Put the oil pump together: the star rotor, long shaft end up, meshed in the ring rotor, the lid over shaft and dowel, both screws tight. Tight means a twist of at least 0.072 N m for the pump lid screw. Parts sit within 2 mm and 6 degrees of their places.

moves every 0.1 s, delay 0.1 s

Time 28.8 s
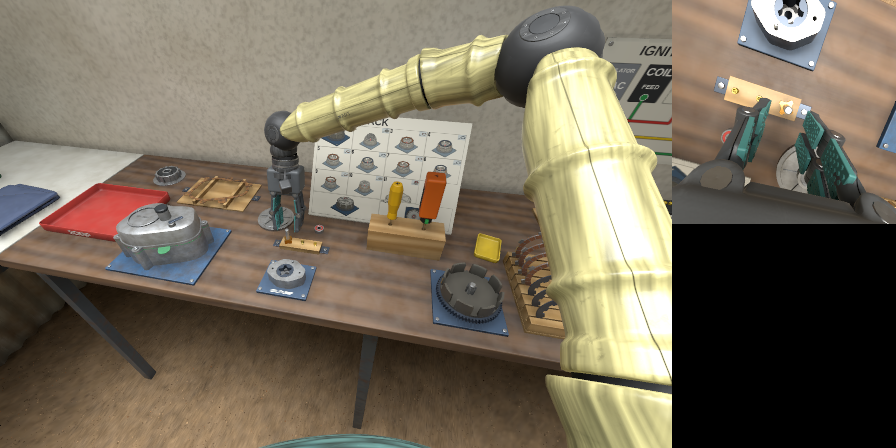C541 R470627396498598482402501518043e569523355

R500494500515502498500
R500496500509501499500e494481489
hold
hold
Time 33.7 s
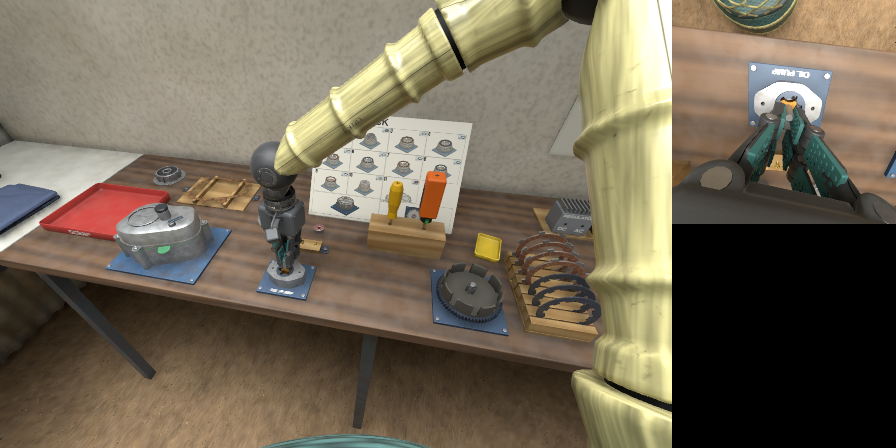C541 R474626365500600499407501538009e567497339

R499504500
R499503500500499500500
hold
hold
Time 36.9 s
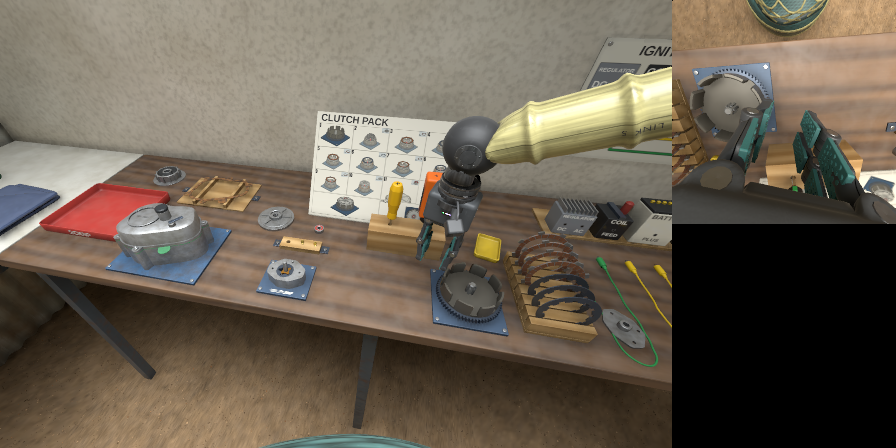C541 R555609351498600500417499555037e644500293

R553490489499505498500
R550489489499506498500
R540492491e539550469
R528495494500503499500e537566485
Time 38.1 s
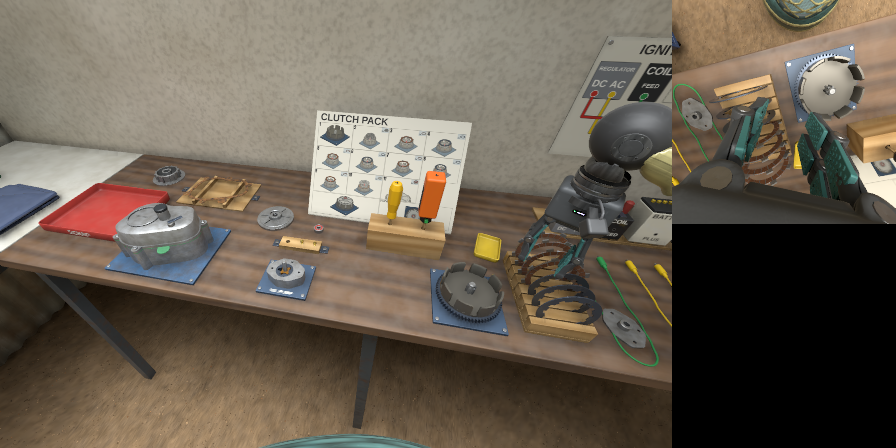C541 R601601341498600501426498567049e684573261

R540497491499504498500e500539482
R529499494499503498500e501523485
R521499496e500513490
R519498496499502498500e501505488
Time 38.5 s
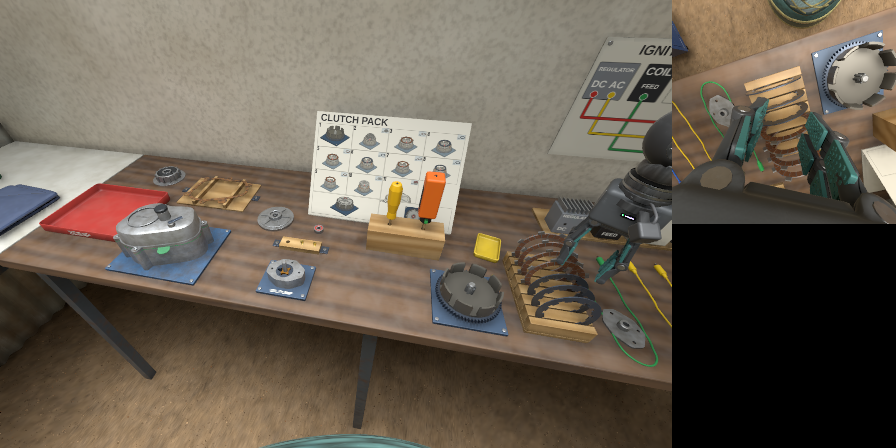C541 R615600338498600500430499571049e684593253

R518498496500502499500e501499485
R520500495500502499503e501500483
R524502495500502499500e501500480
R526503495500502499500e501501479
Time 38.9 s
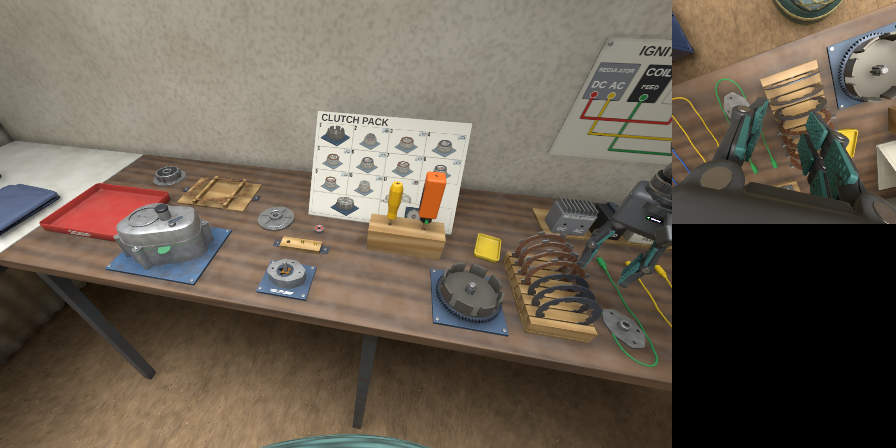C541 R625600336499600500432499573052e685595247

R526504494500502499500e501503477
R530507493500502499500e499507477
R539514493500503500500e497513473
R543525493500504500503e496518469
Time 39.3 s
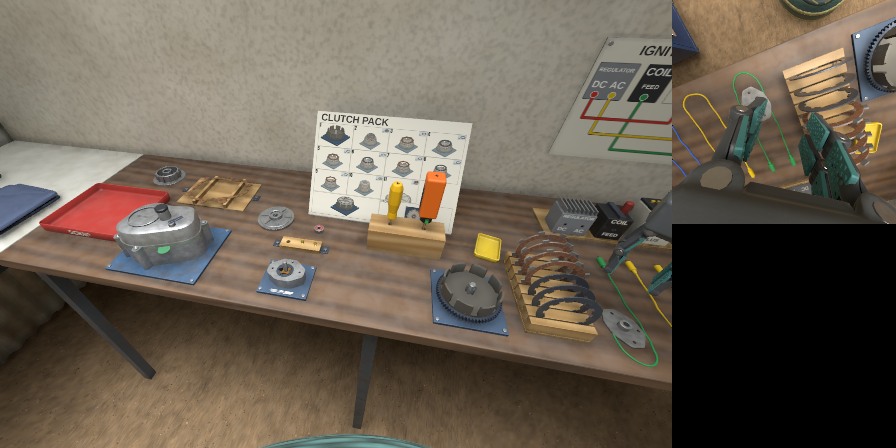C541 R638603334499600500434500575052e685597237

R540536494500504499500e495519469
R529542497500503499500e494518475
R517545500
R508543501
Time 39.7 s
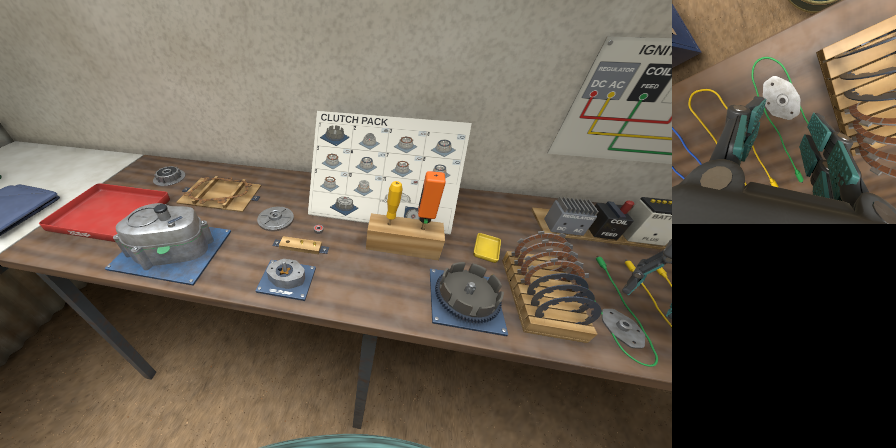C541 R653619332499600500438499578055e682605225

R501534501e499496487
R498521501e501489490
R497508501
hold
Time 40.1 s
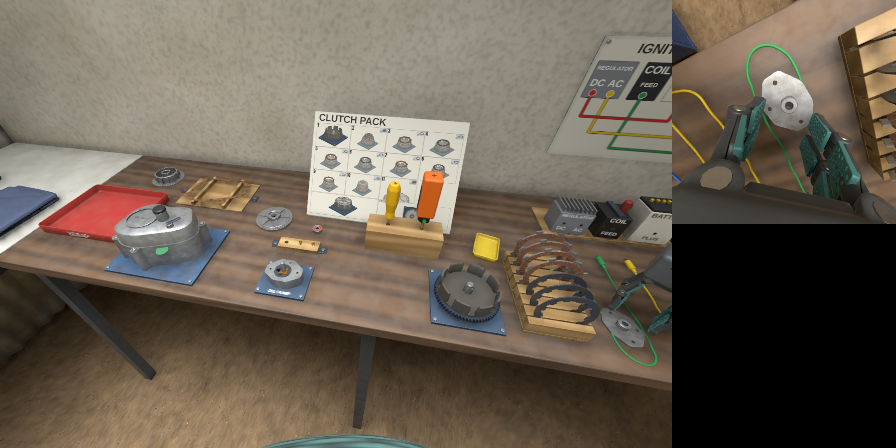C541 R653633332499600500438500578055e680604219

hold
hold
hold
hold
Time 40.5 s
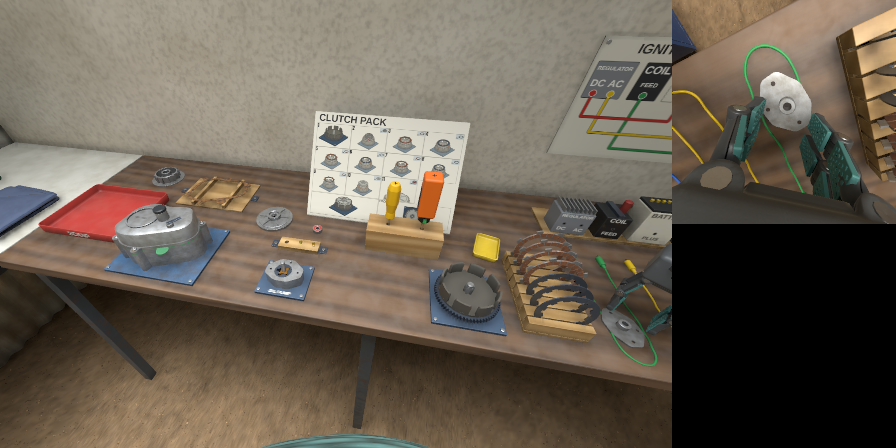C541 R653632332500600500438500578055e681604219

hold
hold
hold
hold
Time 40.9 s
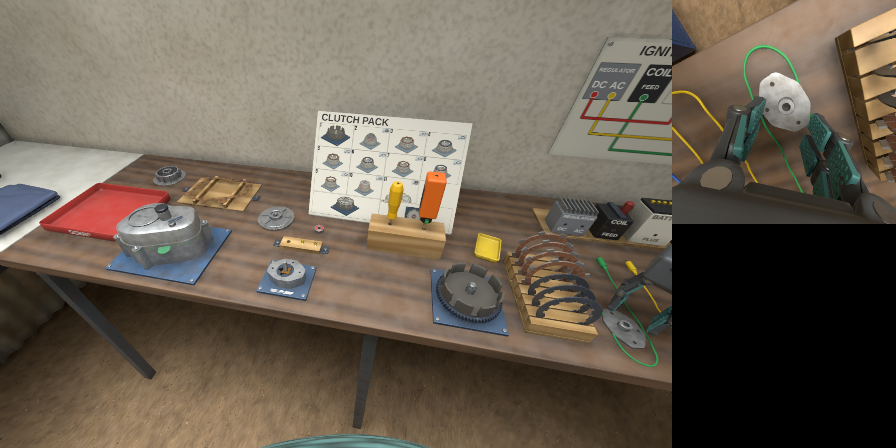C541 R655632332500600500438500578055e682604219

R494504494500501500485
R488508490
R490512491
R494513496
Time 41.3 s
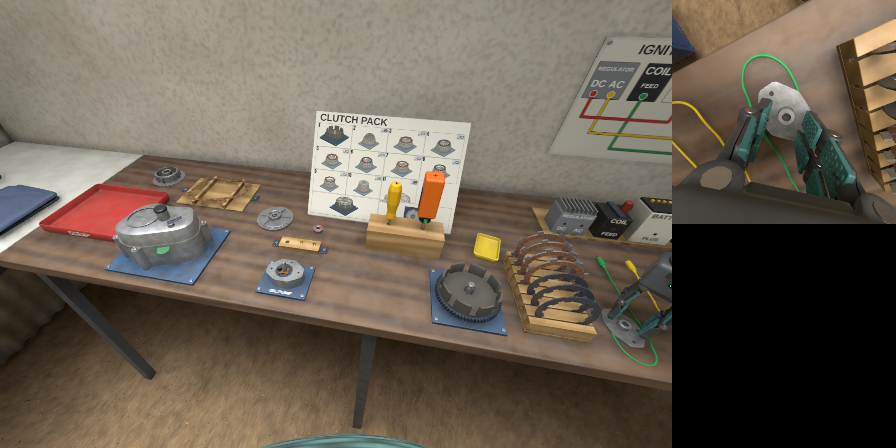C541 R651635330500600500438500579040e680605217

R497508499
hold
R500500500
R500500500500500500469
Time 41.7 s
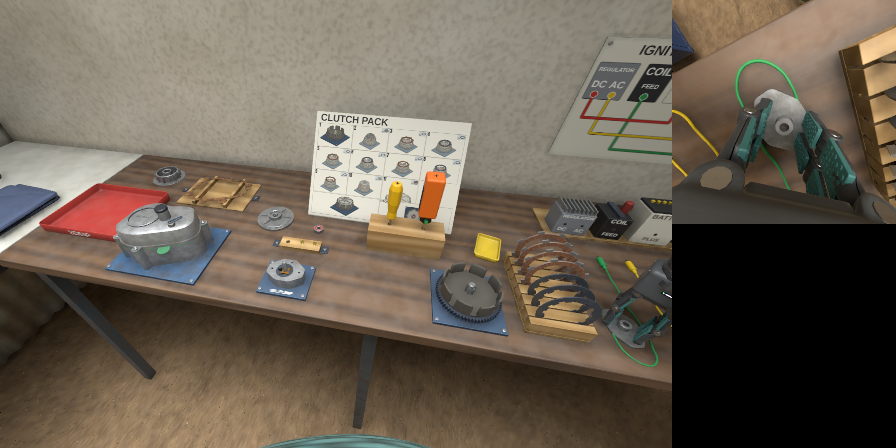C541 R651638329500600500438500579040e681606215

hold
hold
hold
hold
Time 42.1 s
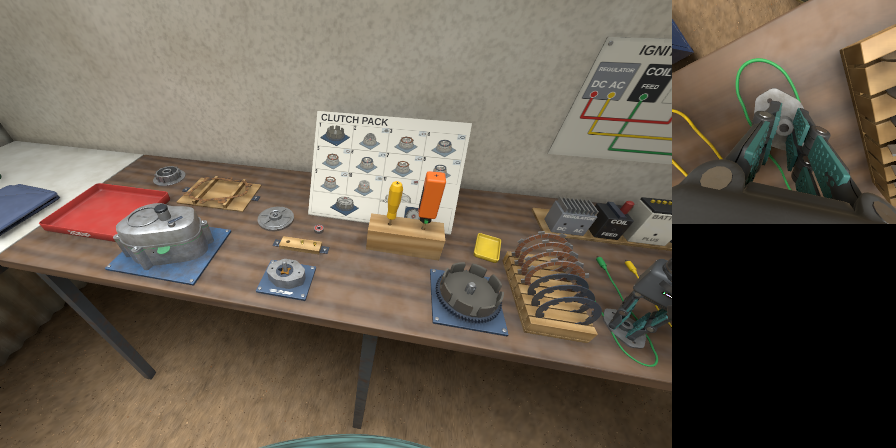C541 R651638329500600500438500579018e681606215

hold
hold
hold
R500490500
R499478500500499500500
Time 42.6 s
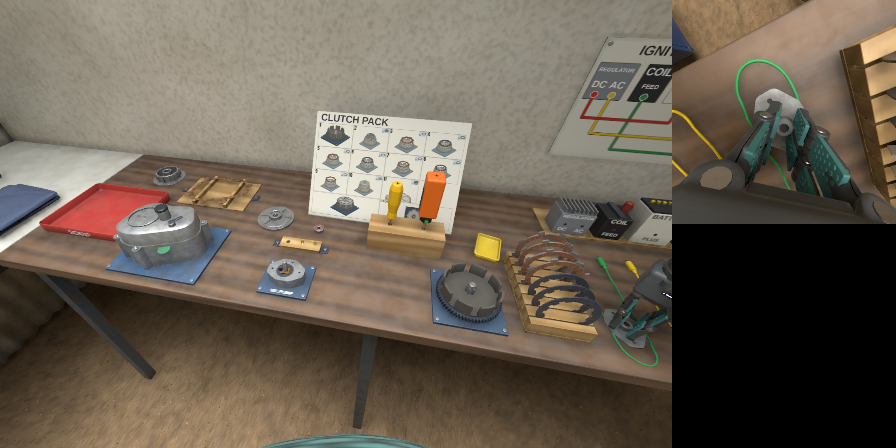C541 R651638329500600500438500579018e681606215

R498464501500497500500e505482507
R496453502500495500500e506476513
R492448504499494499500e507474519
R487447507499493499500e507476525
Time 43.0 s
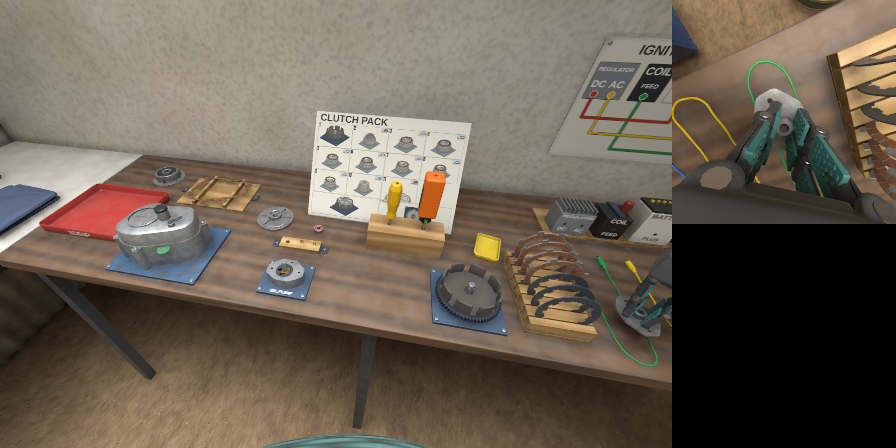C541 R651624330499600501435499576018e682601218

R477452510499491500500e507480529
R468459512500491500500
R459470513500491500500
R452479513500490500500
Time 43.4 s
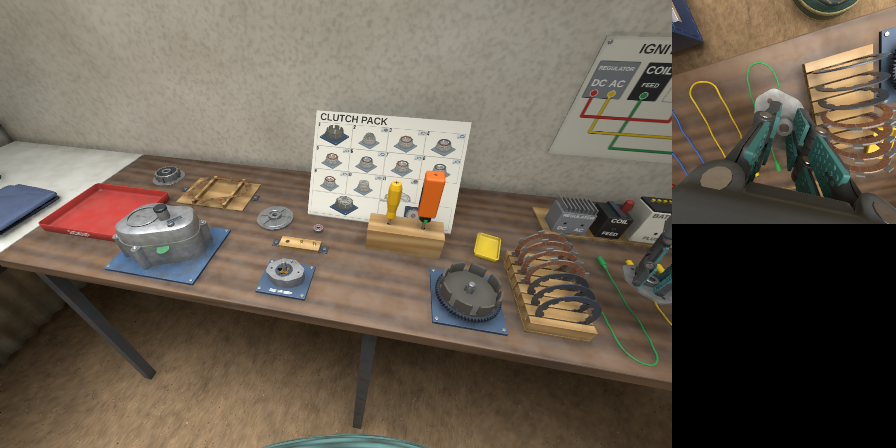C541 R642604333500600500427500568018e684591230

R448488512500489500500
R446494511500488501500
R446499511500488501500
R446502511500488501500
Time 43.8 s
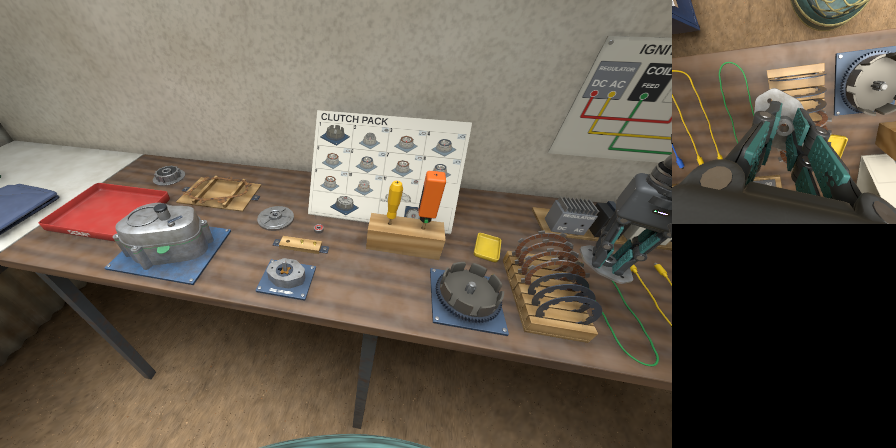C541 R621597339501600500417501555018e686583247

R446504510500488501500
R445504510500487501500
R446504510500487501500
R445506509500487501500
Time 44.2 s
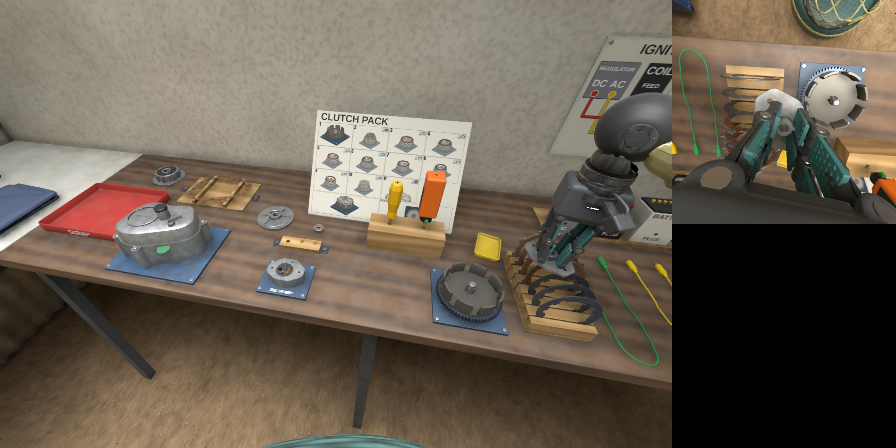C541 R598599343501600500408501539018e683573264

R445506510500487501500
R446506511500487501500
R445506511500486501500
R445507510501486501500
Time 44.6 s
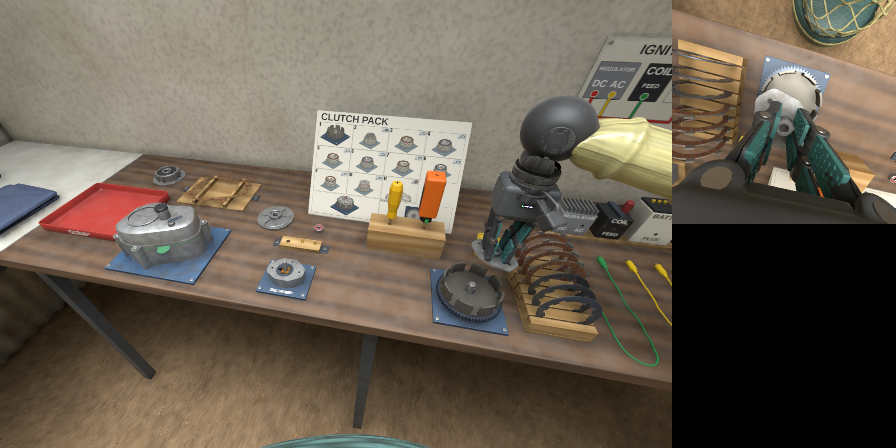C541 R575601347501600499402501521018e676562285

R446506511501487501500
R447506511500487501500
R446506512500487501500e464485550
R446506513500488501500e462487548
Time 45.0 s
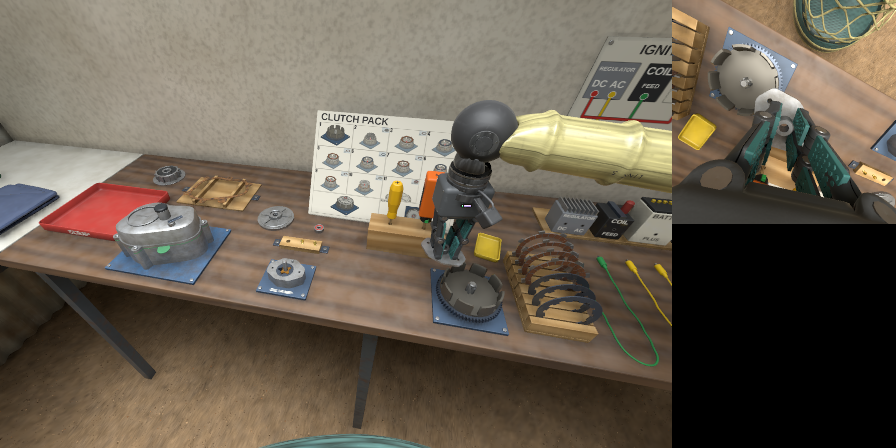C541 R552604352501600500400501501018e663552307

R446506513501488501500e459488546
R447505513501488501500e458489542
R446505514501488501500e455491541
R447505515500489501500e453494539
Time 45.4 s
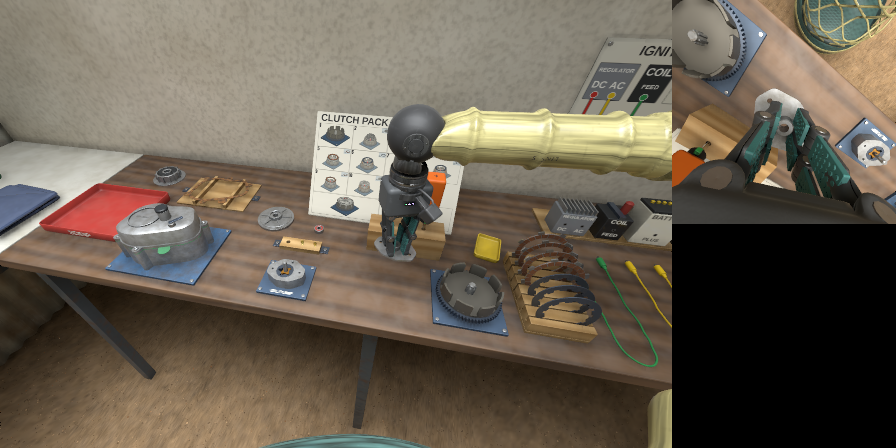C541 R529607357500600500402500482018e645546327

R447505515500490501500e453496536
R447506515501490501500e451498534
R447506516501491500500
R448506516501491501500
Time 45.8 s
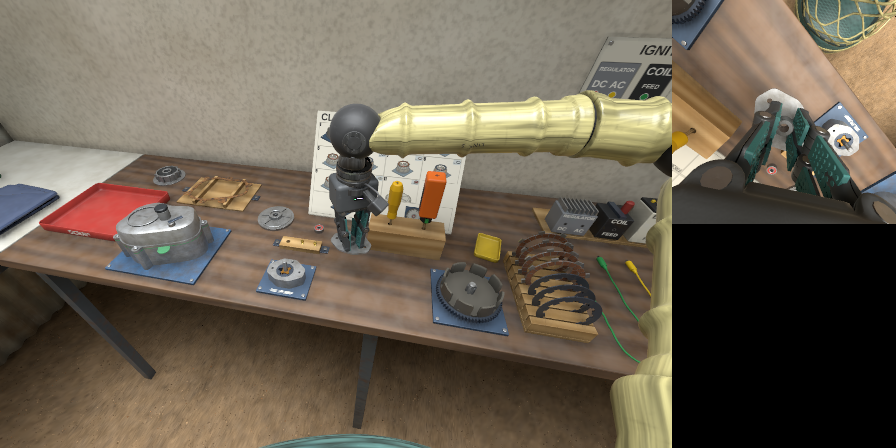C541 R506609363500600499406500467018e625544343

R447507515501492501500
R447507514501493501500
R449509512501495501500
R452511509501497501500e455508518
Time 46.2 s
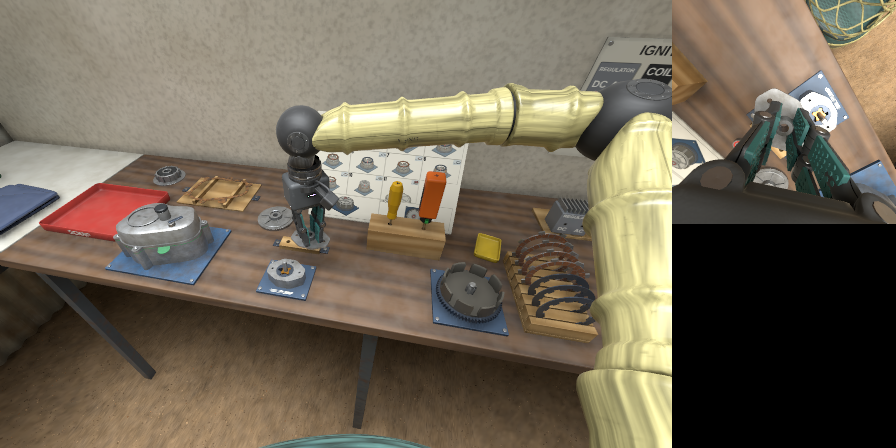C541 R484612369500600499410500456018e603543354

R462510506
R474508503
R487504501
R496501501500500500500
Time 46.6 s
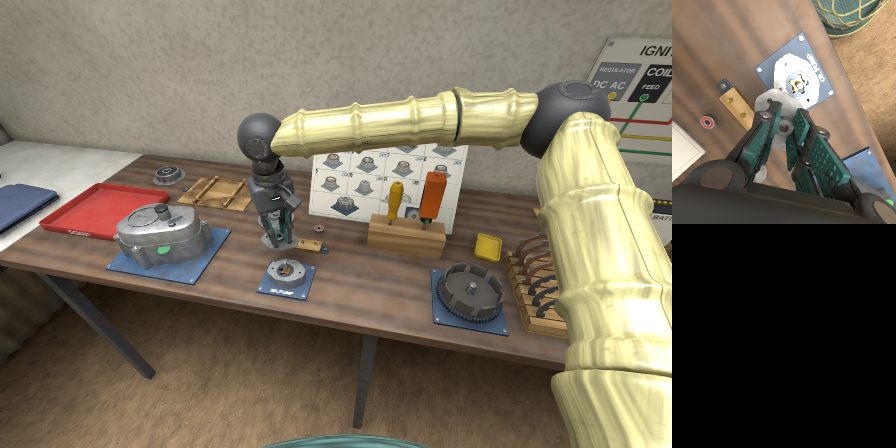C541 R467616372500600500411500453018e587546360

hold
hold
R504501493500499500500
R508501484500497500500
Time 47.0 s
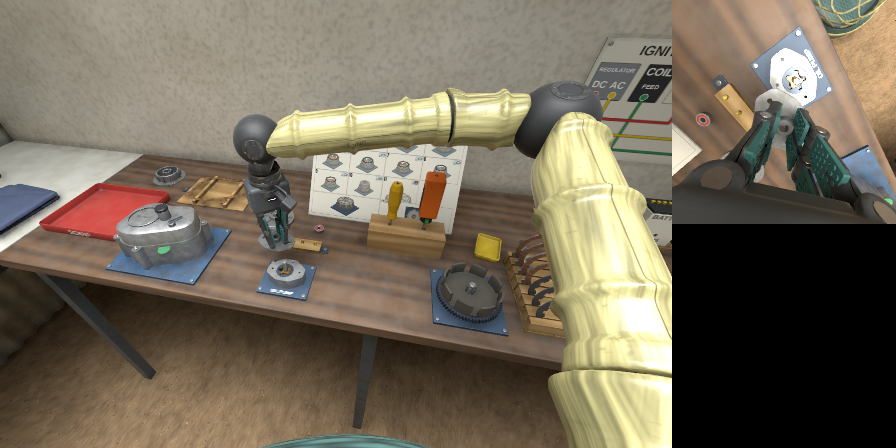C541 R466617372500600500412500453018e586546361

R511501478500496501500
R511502476500495501500
R509506481500496500500
R505510488
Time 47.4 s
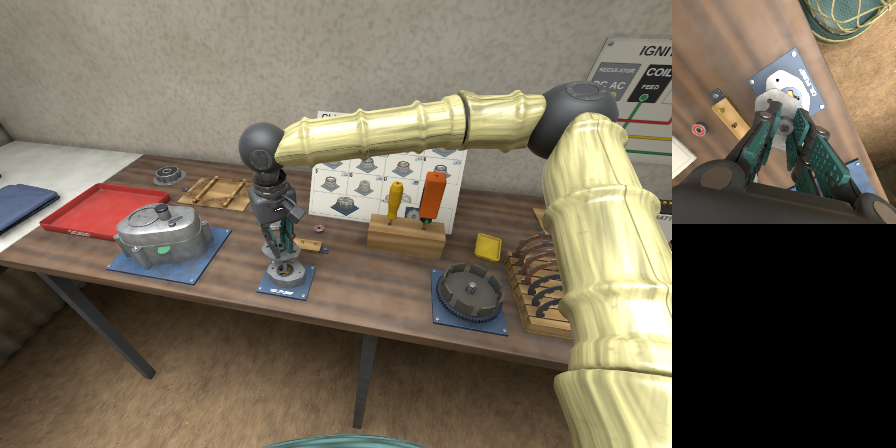C541 R470618364499600500414499449018e591545359

R502511495
R501510499
R500510500
R500511500
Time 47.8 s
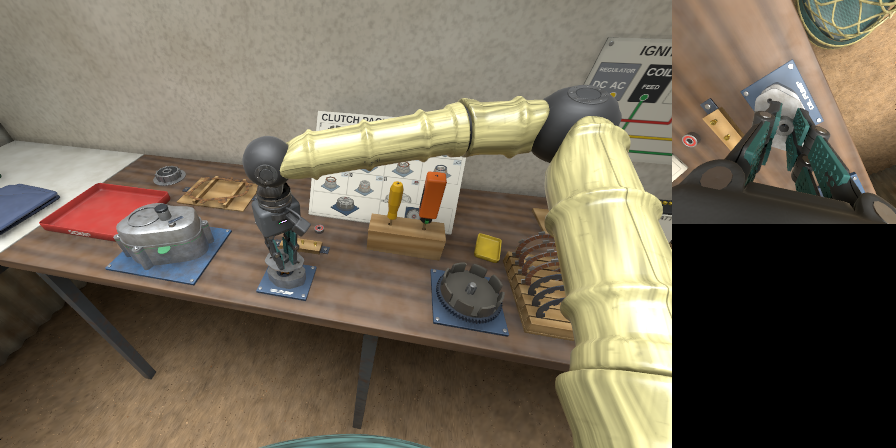C541 R472623361499600500415500447018e592548359

R500511500
R500510500
R500508500
R499506500
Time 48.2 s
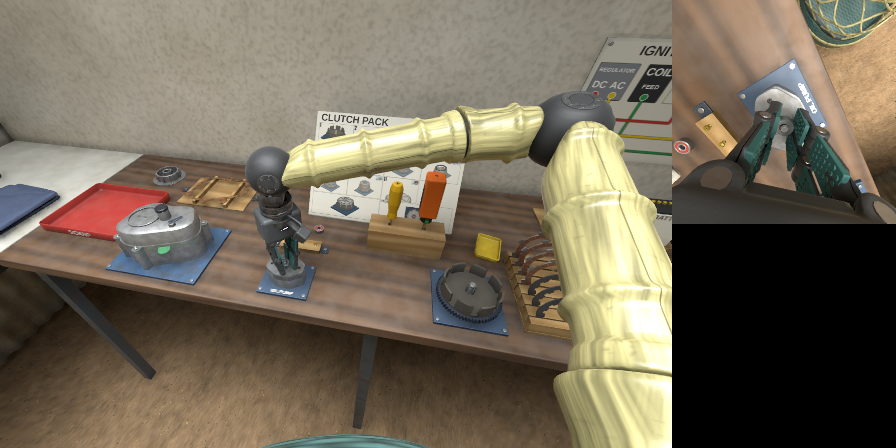C541 R472627361499600500415500447018e591549360

R499505500
R500506500
hold
hold
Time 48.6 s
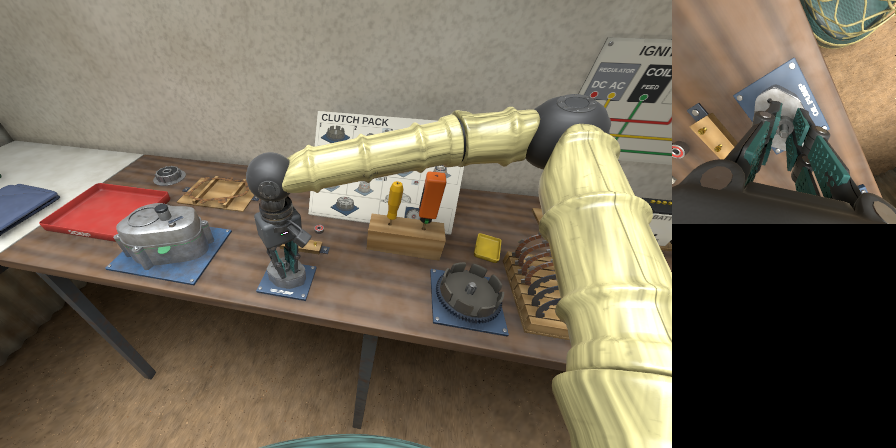C541 R472629361499600500415500447018e591551360

R500501500500499500514
hold
R500501500500500500500
hold
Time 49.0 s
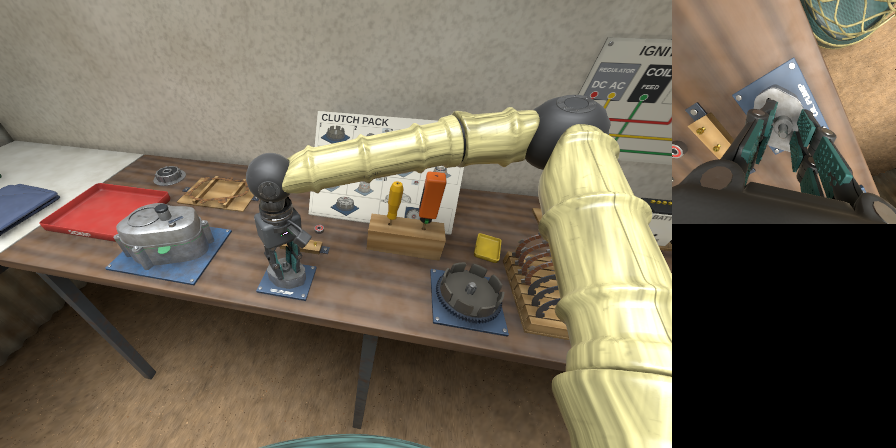C541 R472629361499600500415499447031e591551361

R501499501
R501491501
R500483501e502495498
R501481502
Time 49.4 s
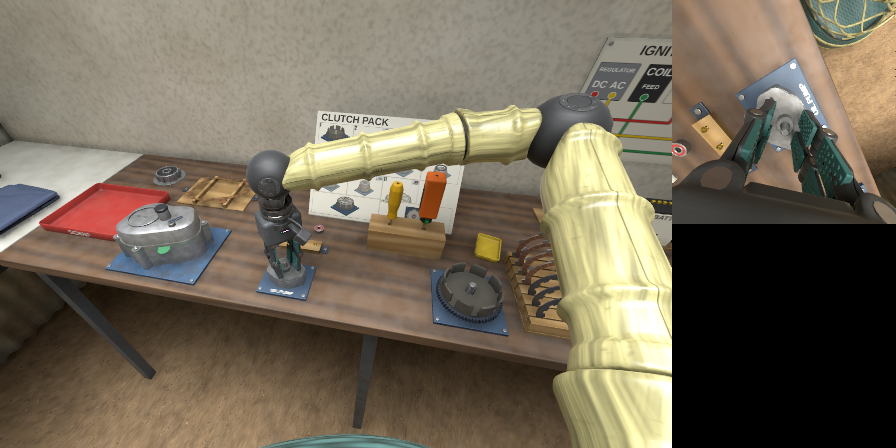C541 R472627361499600500415499447032e591550360

R504484506500502500500
R509483517500510500500
R515483529500519500503
R520491539500529500500
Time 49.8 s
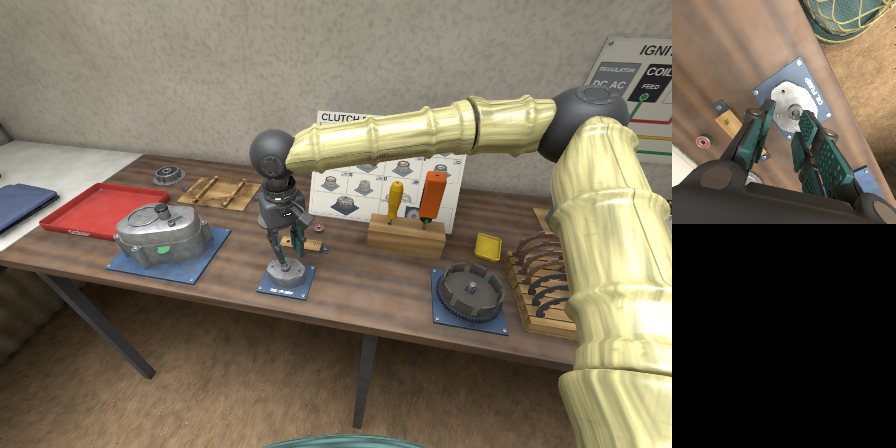C541 R475619366499600500410499456032e594547359

R523502544499535500503
R523512544500536500500
R522518542500533499500e510509499
R517518533500522499500e508510500
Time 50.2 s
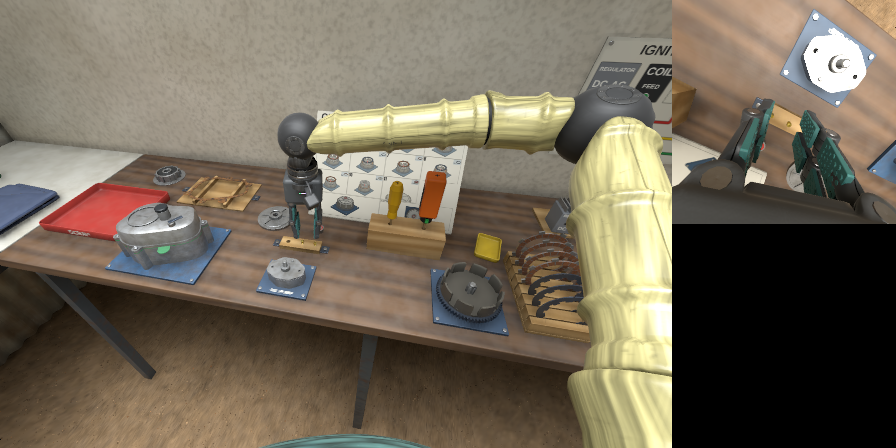C541 R485621385499600500400499505036e600546356

R511513522501511500500e505507500
R505507511e502504500
Re501502500
hold
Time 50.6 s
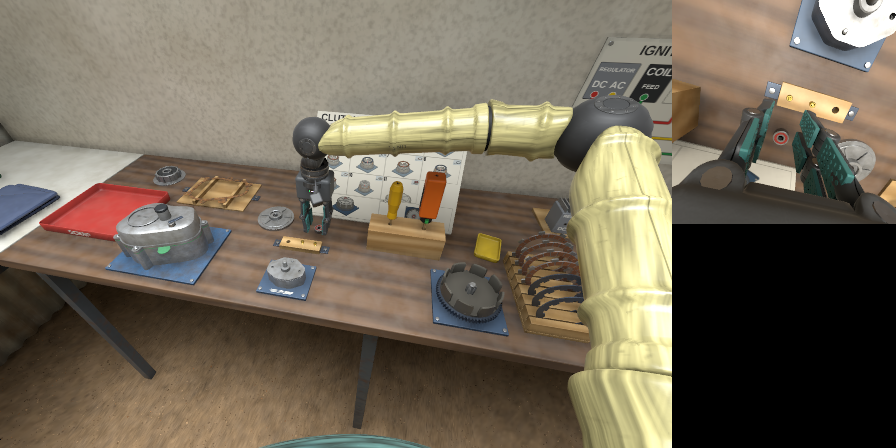C541 R489626393500600500402500520036e602549356

hold
R499505498500500500494
R499511497500500500485
R499516496
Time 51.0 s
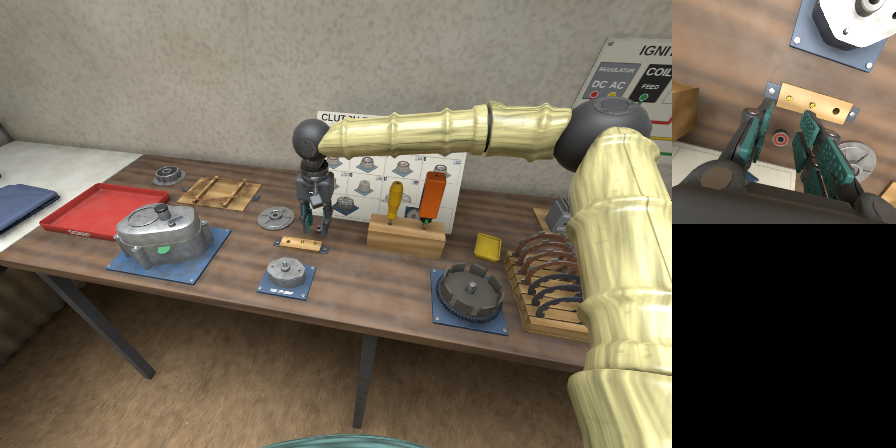C541 R489627393500600500402500520031e602550356

R499517496
R499515497
R499512499
R499507499
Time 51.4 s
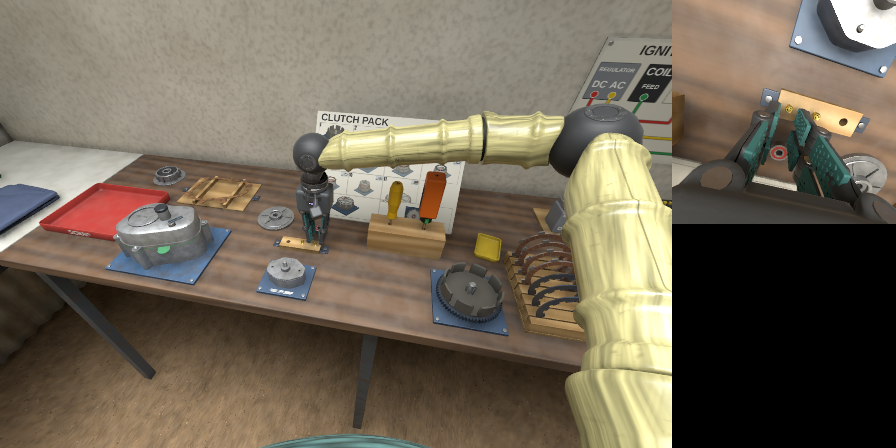C541 R488634392500600500402500520021e602553357

hold
hold
R500499500500500499480
hold
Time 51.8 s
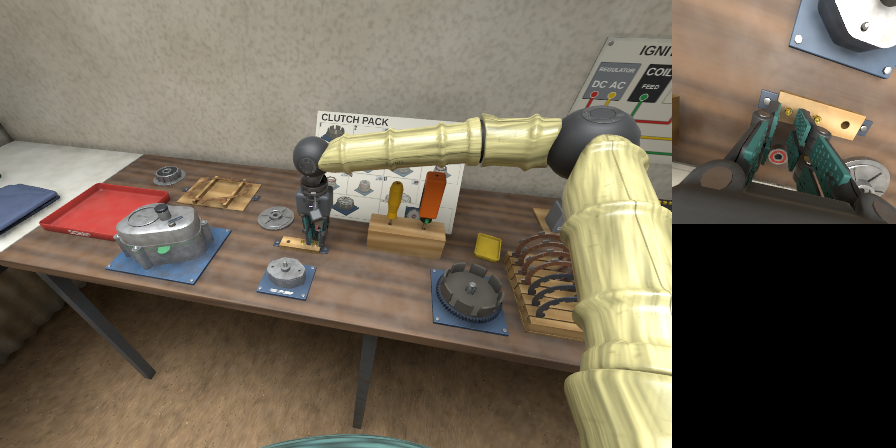C541 R488635391500600500402500520021e602554357

R500500500500500500500
R500500500
hold
hold
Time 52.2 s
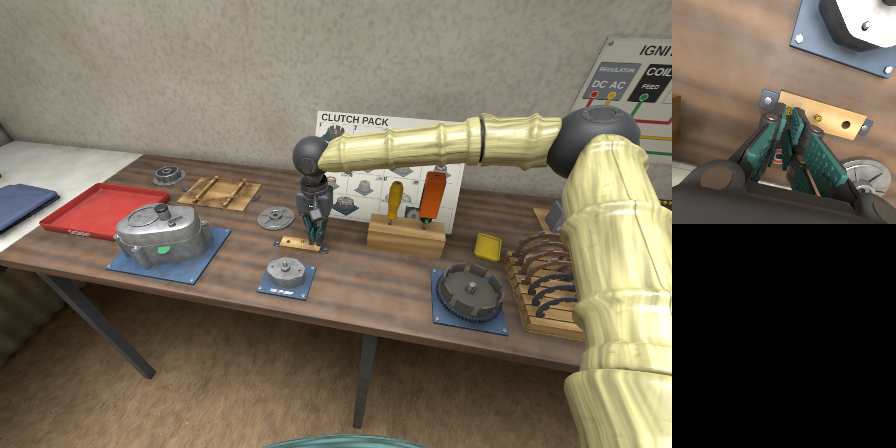C541 R488635392500600500402500520008e601553357

R499494500
R499489499
R499488496
R497489491
R495487482
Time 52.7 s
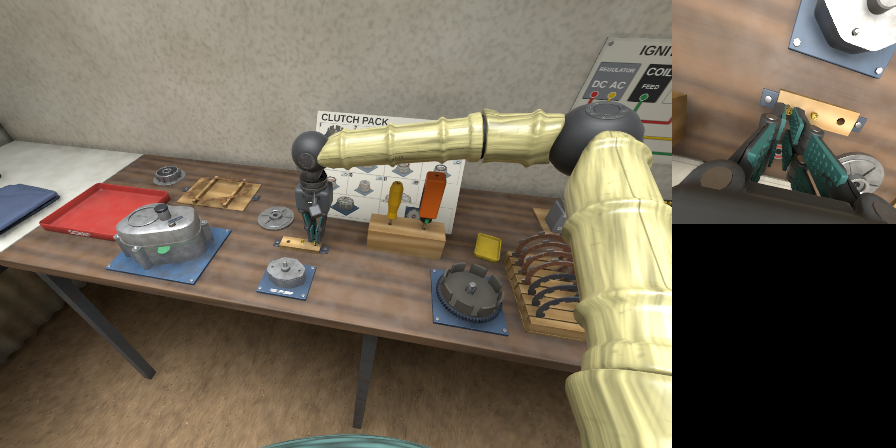C541 R488632391500600500402500520008e602552357

R493484473
R492484466
R491486465e497493499
R491490471
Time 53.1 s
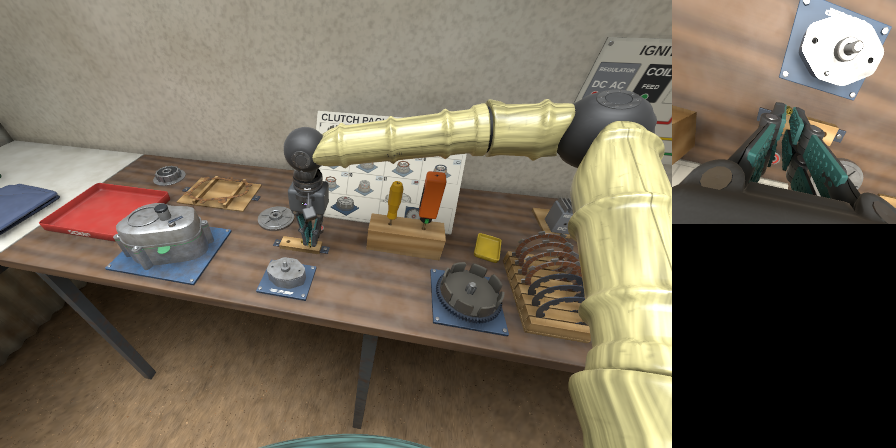C541 R486626380500600501402500520008e602547356

R493494481
R495496490
hold
hold
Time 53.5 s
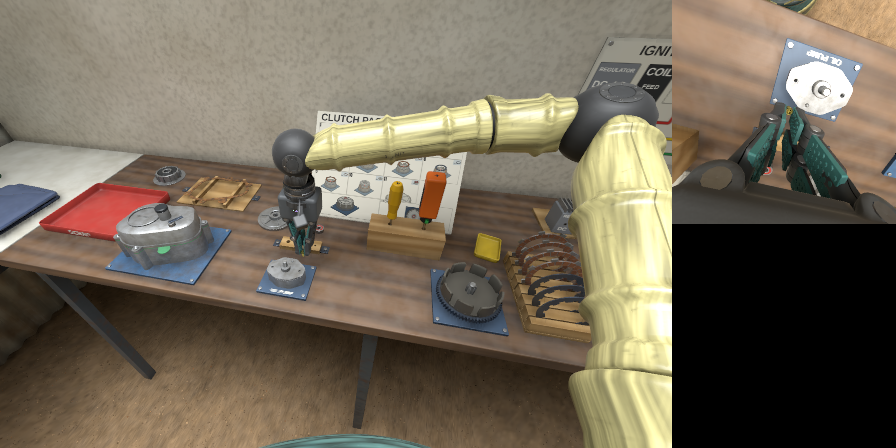C541 R483623371500600501402500520008e600545356

hold
R498502491
R496504482
R496508481
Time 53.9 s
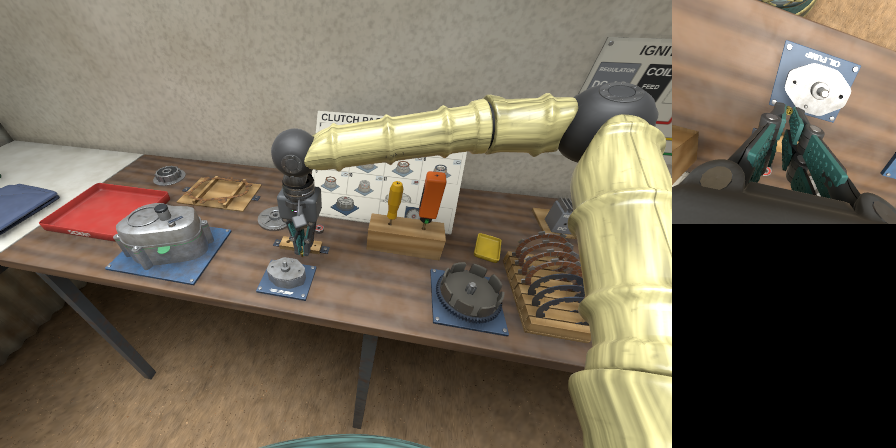C541 R482623370500600500402500520008e600545356

R497511486
R498510493
R499506498
R500504499
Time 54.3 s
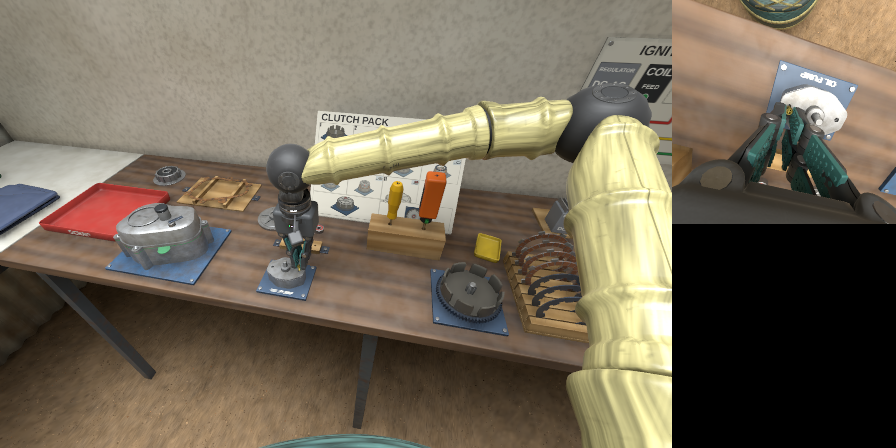C541 R481627364500600500402500520008e599546356

R500504499
hold
R500501500
hold
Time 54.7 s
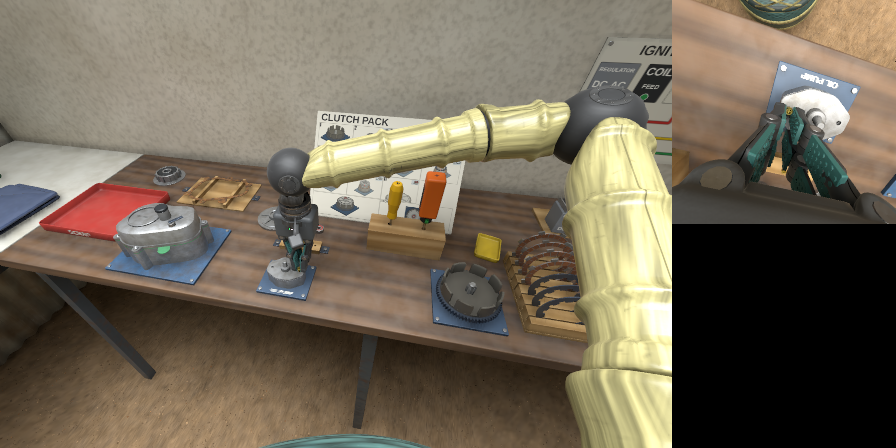C541 R481628364500600500402500520008e599546357

R500501501
hold
R499501500
hold
hold
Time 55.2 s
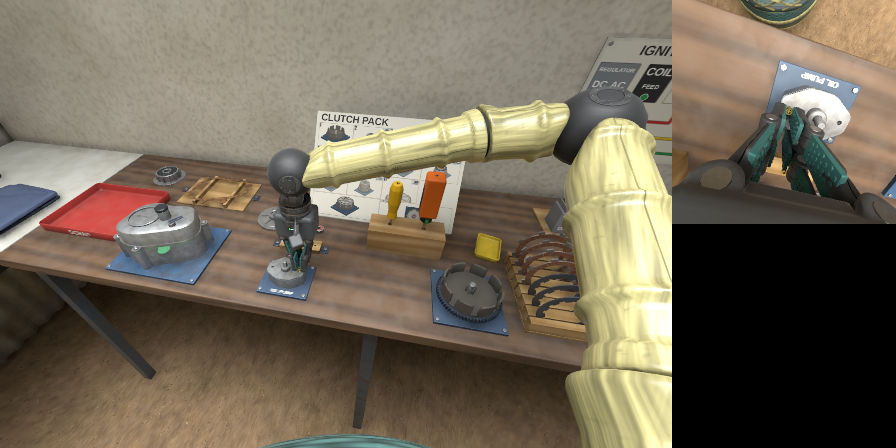C541 R481629364500600500402500520008e599547357

hold
R500500500500500500510
R500500500500500500506
hold
